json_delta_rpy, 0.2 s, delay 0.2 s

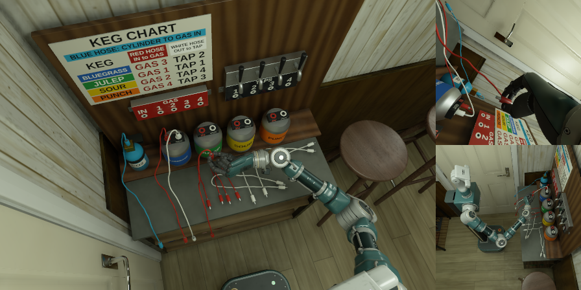R 580 118 1107, 69 71 -9, -71 70 7, 10, tips 14 34 125, 24 58 126, 6 59 125, -10 43 56, -22 41 51. Base. Camera 188 190 2057, 41 -9 -91, -22 -97 0

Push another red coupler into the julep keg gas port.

{"arm": {"position": {"x": 41.6, "y": 3.2, "z": -0.4}, "rotation": {"roll": 1.0, "pitch": 0.9, "yaw": -4.7}, "grip": 0.00}}
